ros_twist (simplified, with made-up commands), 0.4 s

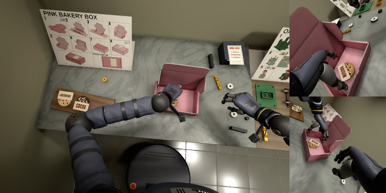R 454 -210 170, 19 18 -97, 71 66 26, 22, tips 15 28 125, 24 65 125, 6 65 125, -10 40 66, -21 40 59. L 479 29 92, 0 0 -100, -80 60 0, 96, tips 15 10 123, 24 -102 125, 6 -104 125, -10 -40 66, -22 -39 60. Base. Camera 245 155 947, 26 1 -97, 10 -100 1

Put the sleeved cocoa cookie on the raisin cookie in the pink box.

right_twist: {linear: {x: 0.000, y: 0.000, z: 0.000}, angular: {x: 0.00, y: 0.00, z: 0.00}}
right_gripper: {position: 0.021}
right_thumb: {thumb_x: 0.000, thumb_y: 0.000, thumb_z: 0.000}
right_index: {index_x: 0.000, index_y: 0.000, index_z: 0.000}
right_middle: {middle_x: 0.000, middle_y: 0.000, middle_z: 0.000}
right_ring: {ring_x: 0.000, ring_y: 0.000, ring_z: 0.000}
right_little: {little_x: 0.000, little_y: 0.000, little_z: 0.000}
left_twist: {linear: {x: -0.138, y: 0.122, z: 0.036}, angular: {x: 0.00, y: -0.01, z: 0.07}}
left_gripper: {position: 0.096}
left_thumb: {thumb_x: 0.000, thumb_y: 0.000, thumb_z: 0.000}
left_index: {index_x: 0.000, index_y: 0.000, index_z: 0.000}
left_middle: {middle_x: 0.000, middle_y: 0.000, middle_z: 0.000}
left_ring: {ring_x: 0.000, ring_y: 0.000, ring_z: 0.000}
left_little: {little_x: 0.000, little_y: 0.000, little_z: 0.000}
cmd_vel: {linear: {x: 0.000, y: 0.000}, angular: {z: 0.000}}
